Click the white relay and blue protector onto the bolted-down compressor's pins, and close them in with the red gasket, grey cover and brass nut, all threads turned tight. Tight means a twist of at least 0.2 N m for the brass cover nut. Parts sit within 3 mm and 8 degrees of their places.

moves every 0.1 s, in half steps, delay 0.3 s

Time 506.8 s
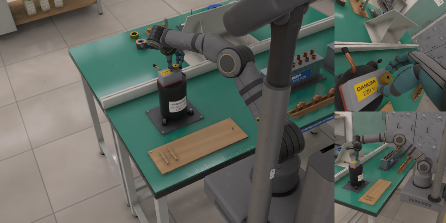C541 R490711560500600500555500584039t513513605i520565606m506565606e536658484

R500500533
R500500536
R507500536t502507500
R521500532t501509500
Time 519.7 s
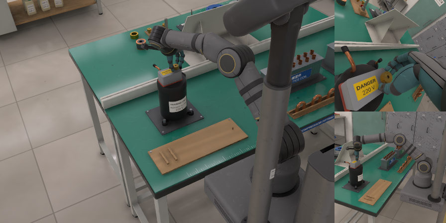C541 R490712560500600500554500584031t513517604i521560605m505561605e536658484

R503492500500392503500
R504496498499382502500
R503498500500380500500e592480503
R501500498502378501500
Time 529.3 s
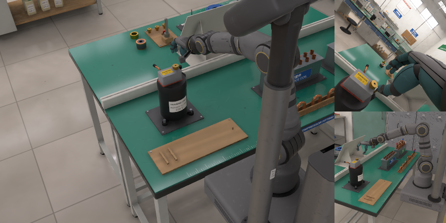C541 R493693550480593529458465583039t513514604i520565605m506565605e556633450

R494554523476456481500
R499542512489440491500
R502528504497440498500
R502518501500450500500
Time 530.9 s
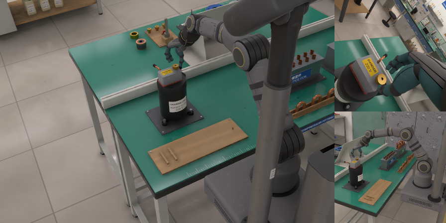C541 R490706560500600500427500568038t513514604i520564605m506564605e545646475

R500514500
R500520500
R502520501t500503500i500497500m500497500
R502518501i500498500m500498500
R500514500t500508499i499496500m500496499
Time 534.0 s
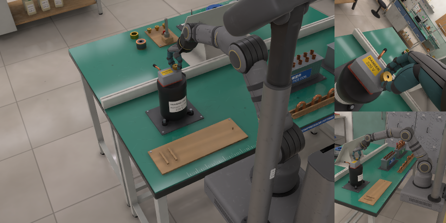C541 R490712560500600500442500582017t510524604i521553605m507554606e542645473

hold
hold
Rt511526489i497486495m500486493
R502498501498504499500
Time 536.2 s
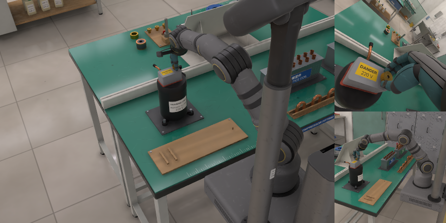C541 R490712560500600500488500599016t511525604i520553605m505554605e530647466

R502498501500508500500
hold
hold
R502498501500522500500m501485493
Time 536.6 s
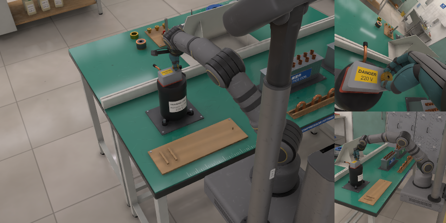C541 R490712560500600500506500600016t511525604i520553605m504554605e526650465

R502500501500540500500
R500500500500536500500m501488495
R497498500500520500500
R497498500500508500500
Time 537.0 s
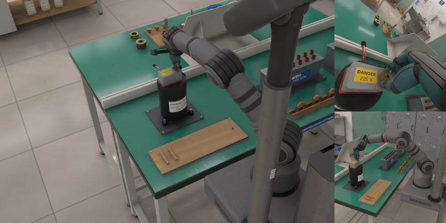C541 R491712560500600500512500599016t512524604i520554605m504551604e525650465

hold
hold
R497500500500522500500
R497500500500538500500
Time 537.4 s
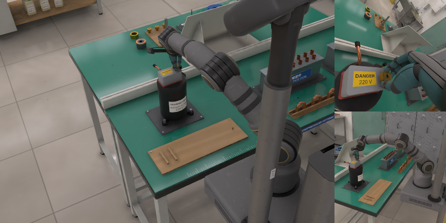C541 R491712560500600500524500597016t511524604i520554605m504551605e522653465

R496500502500536500500
Rt515529487i497484494
R500500500
Rt503525488m500486493
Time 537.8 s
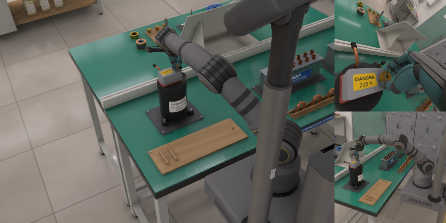C541 R490712560500600500537500593016t513524604i520554605m504552605e521655465

Rt490515493i499489496
Rt490499502i500492497m501492496
R499490492t490492505i500496498m501495498
R499482492t489488506i500498499m501497499
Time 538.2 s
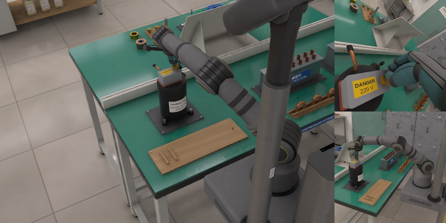C541 R490712561500600500542499591000t525547595i518549604m504549604e519658466

R499474492499500502500t489485507i500499500m500499499
R499466489t492484507i501500500
R501460488t491482506i501504500m500503500
R502452491500498500500t496479504i501514502m500512501
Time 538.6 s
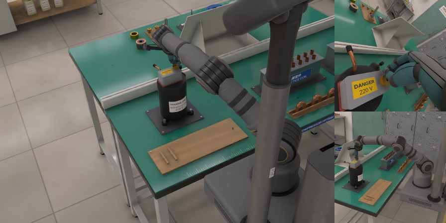C541 R490711561500600500542500591000t524546596i519550604m505549604e519658467

R507442485504490501500t496477503i501520502m500520502
R510436475511478506500t498481501i500516501m500517501
R513442467523456510500t499489500
R514454463533438513500
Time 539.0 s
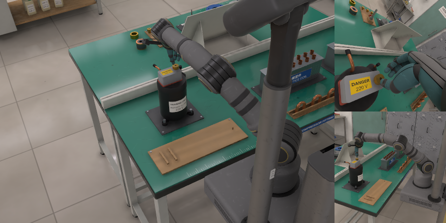C541 R490703559500600500541500591023t514523604i520558605m505557605e520656466

R515468461541426512500
R512478461544424509500
R510488465542434505500
R508494471536446503500
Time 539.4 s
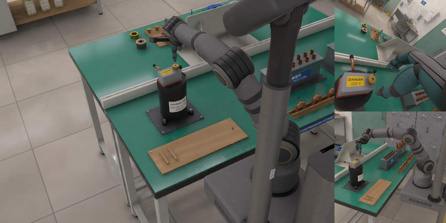C541 R492693554492599514515487598050t512508605i520570606m505570605e530643455

R507498472531454499500
R507502472530456498500
R509504466531456496500
R511502463531460496500
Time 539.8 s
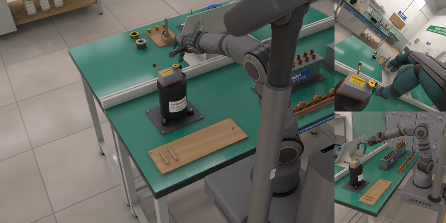C541 R494690549479592533478463590050t512508605i520570606m505571605e548634446

R514502460522474497500
R512504466514486498500
R507504478
hold
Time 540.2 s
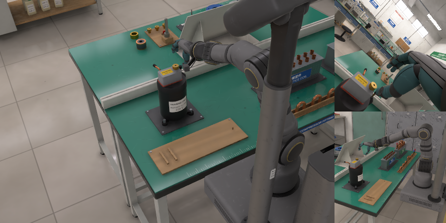C541 R495691543471586543456448573050t512508605i520570606m505571605e547634438

hold
hold
hold
hold
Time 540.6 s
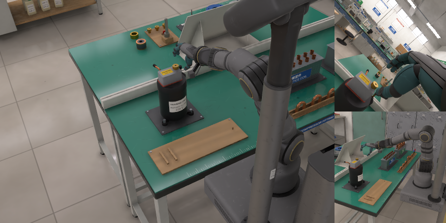C541 R496692539470584546453445569050t512508605i520570606m505571605e543636432

hold
hold
hold
hold
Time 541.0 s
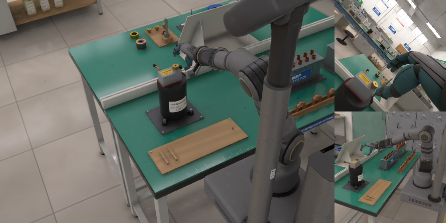C541 R496692539470584545453445569050t512508605i520570606m505571605e543636432

hold
hold
hold
hold
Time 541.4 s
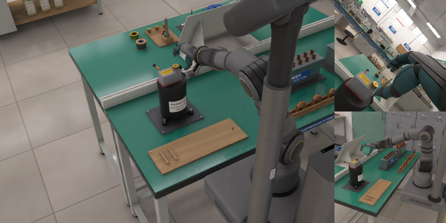C541 R496692539470584545453445569050t512508605i520570606m505571605e543636432

done
